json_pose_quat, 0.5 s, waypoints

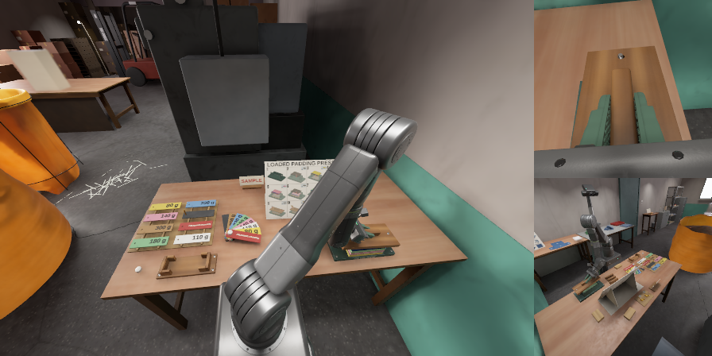R 296 -469 118, 1 -85 -52, -100 -1 0, 22. Base. Camera -85 -10 763, 77 -7 -64, -10 -100 0
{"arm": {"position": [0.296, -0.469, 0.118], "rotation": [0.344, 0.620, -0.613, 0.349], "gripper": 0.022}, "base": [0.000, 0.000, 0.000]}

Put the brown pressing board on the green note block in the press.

{"arm": {"position": [0.295, -0.467, 0.104], "rotation": [0.346, 0.617, -0.616, 0.347], "gripper": 0.048}}
